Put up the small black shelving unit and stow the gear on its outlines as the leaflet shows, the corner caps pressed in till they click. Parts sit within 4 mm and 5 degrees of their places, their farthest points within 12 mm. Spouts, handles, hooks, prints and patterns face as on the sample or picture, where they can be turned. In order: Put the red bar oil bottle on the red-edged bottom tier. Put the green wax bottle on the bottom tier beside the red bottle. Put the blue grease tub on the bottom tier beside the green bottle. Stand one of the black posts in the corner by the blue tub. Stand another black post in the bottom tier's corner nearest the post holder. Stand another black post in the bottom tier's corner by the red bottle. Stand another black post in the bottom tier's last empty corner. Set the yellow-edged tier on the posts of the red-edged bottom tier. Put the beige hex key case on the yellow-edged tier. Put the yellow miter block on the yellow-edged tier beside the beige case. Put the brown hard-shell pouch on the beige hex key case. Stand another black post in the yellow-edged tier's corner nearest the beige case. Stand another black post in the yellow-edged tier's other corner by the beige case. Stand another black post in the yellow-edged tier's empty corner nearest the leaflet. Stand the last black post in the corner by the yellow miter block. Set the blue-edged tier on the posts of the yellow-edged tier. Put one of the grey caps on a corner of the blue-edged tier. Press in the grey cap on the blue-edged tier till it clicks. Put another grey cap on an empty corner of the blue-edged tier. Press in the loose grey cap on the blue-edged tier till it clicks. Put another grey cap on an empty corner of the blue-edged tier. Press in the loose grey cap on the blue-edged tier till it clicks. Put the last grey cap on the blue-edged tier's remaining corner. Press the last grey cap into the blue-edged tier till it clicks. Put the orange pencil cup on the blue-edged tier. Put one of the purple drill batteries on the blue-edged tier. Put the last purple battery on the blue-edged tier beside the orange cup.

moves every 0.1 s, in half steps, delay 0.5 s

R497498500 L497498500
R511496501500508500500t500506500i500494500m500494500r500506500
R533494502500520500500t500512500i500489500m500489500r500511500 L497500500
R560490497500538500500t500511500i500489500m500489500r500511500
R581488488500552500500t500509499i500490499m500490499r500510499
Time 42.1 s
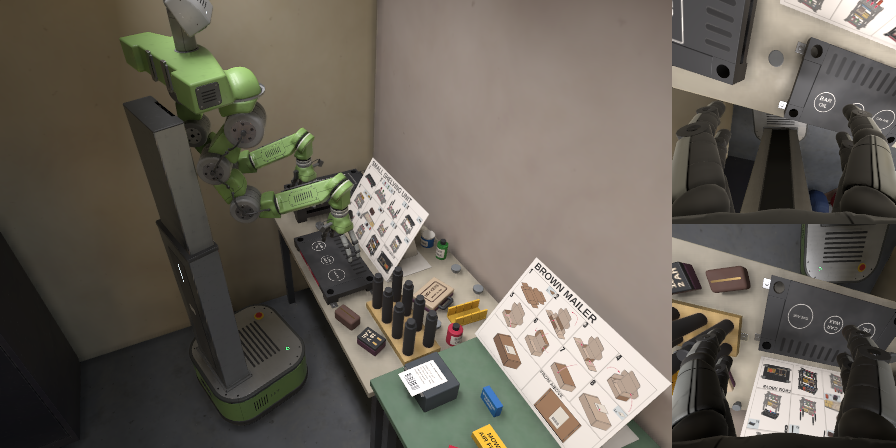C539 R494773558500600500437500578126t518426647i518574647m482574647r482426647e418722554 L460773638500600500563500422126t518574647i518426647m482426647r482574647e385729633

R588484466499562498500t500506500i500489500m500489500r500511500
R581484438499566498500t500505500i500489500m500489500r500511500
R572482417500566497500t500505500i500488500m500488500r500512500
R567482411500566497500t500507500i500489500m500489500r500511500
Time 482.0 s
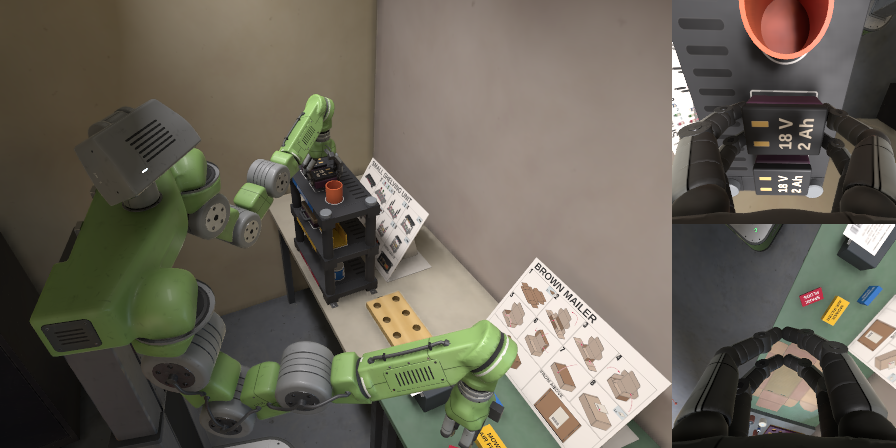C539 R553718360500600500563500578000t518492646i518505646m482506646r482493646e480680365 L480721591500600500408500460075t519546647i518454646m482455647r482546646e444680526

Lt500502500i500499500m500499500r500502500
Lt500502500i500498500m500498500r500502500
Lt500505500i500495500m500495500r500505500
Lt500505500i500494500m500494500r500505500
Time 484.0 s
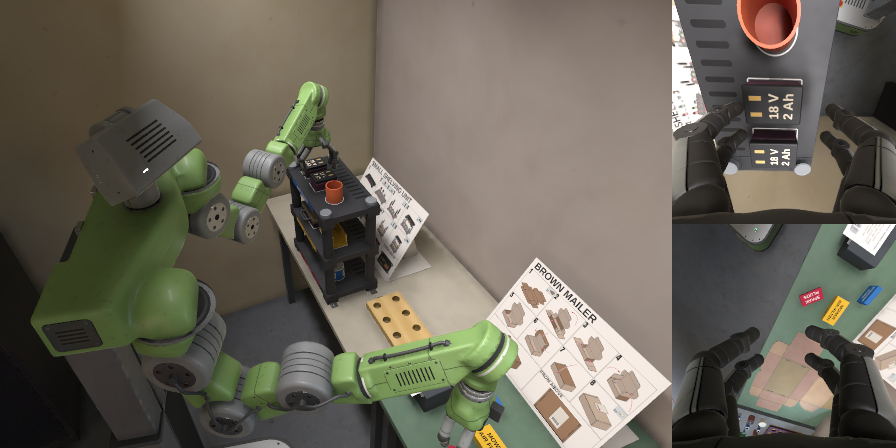C539 R553718360500600500563500578059t518461647i518537648m482538648r482462648e480680365 L474708592500600500408500460092t519554647i518446647m482446647r482554647e442672527

L383506509
Rt500501500 L387508508
L407506507
L431504505
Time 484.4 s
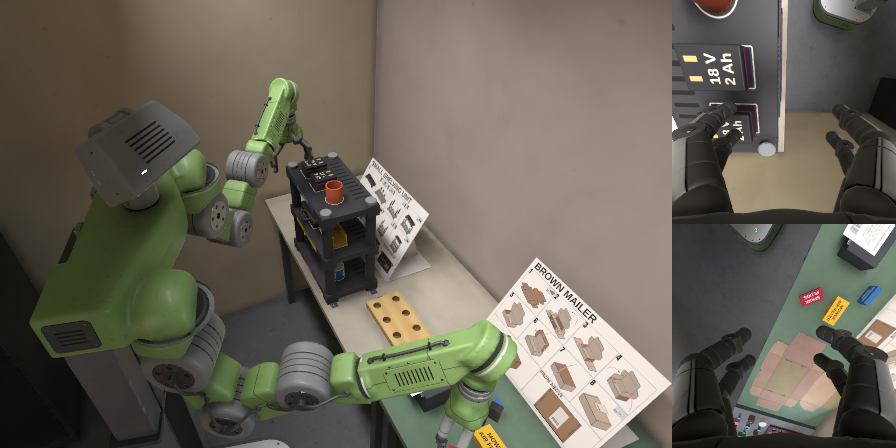C539 R552718360500600500563500578072t518456647i518544647m482544647r482456647e480680365 L450708595500600500408500461107t519561647i518439647m482439647r482561647e430671526

L463500502
hold
hold
hold
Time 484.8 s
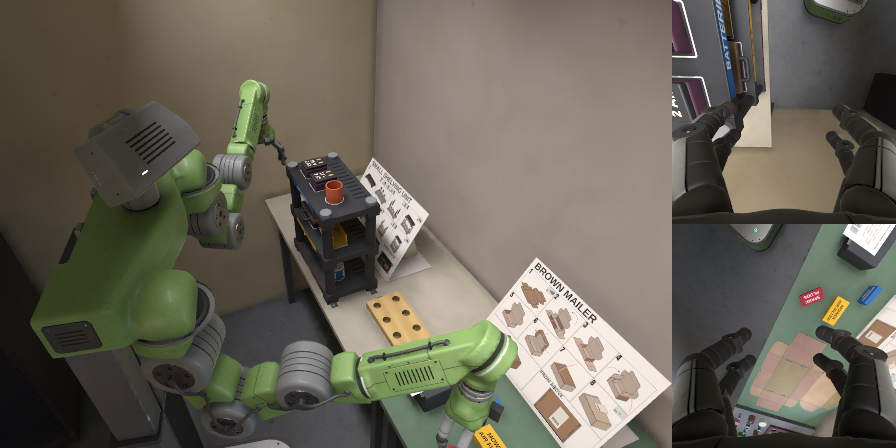C539 R553718360500600500563500578071t518457647i518544647m482544647r482456647e480680365 L427710598500600500408500460107t519562647i518438647m482438647r482561647e419674526

hold
hold
hold
hold
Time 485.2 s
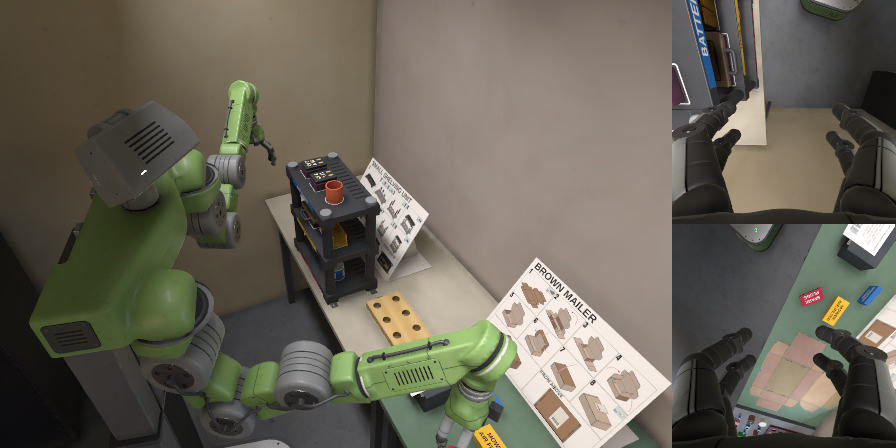C539 R553718360500600500563500578070t518457647i518543647m482544647r482456647e480680365 L420710599500600500408500461107t519562647i518438647m482438647r482561647e415674526

hold
hold
hold
hold
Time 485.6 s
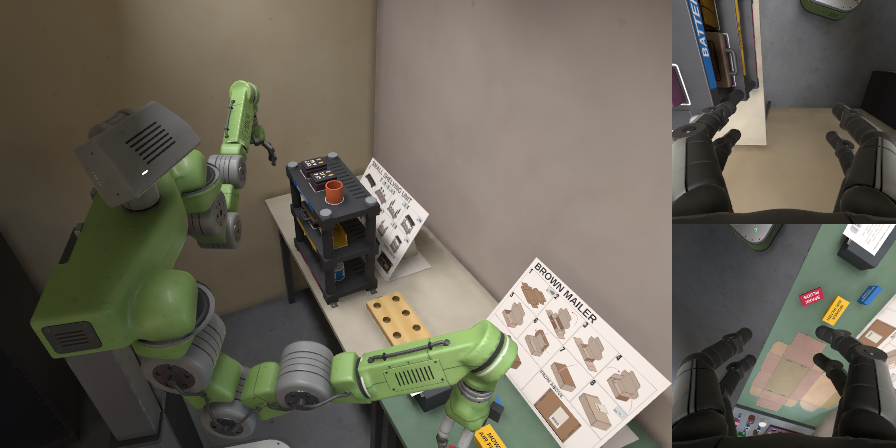C539 R553718360500600500563500578070t518457647i518543647m482544647r482456647e480680365 L421710599500600500408500460107t519562647i518438647m482438647r482561647e415674526

hold
hold
hold
hold
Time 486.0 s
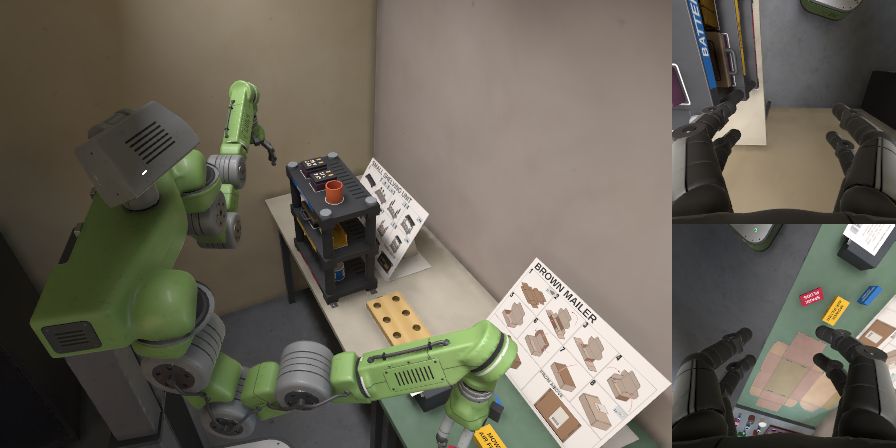C539 R553718360500600500563500578070t518457647i518543647m482544647r482456647e480680365 L421710599500600500408500460107t519562647i518438647m482438647r482561647e415674526

hold
hold
hold
hold
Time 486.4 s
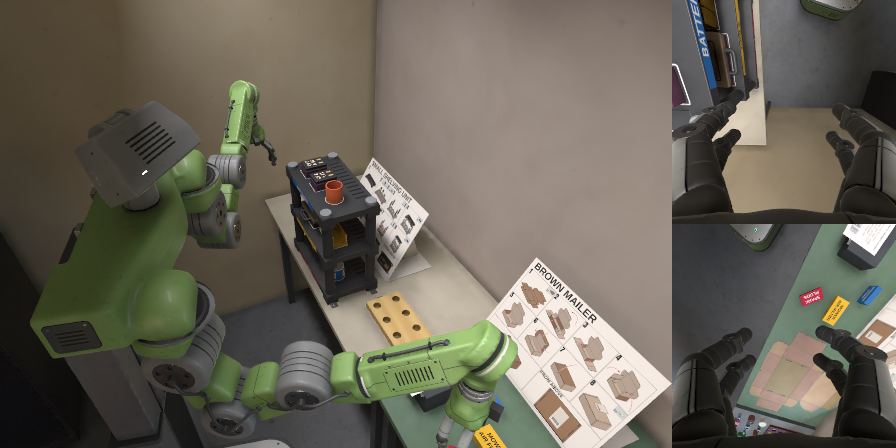C539 R553718360500600500563500578070t518457647i518543647m482544647r482456647e480680365 L421710599500600500408500460107t519562647i518438647m482438647r482561647e415674526

done
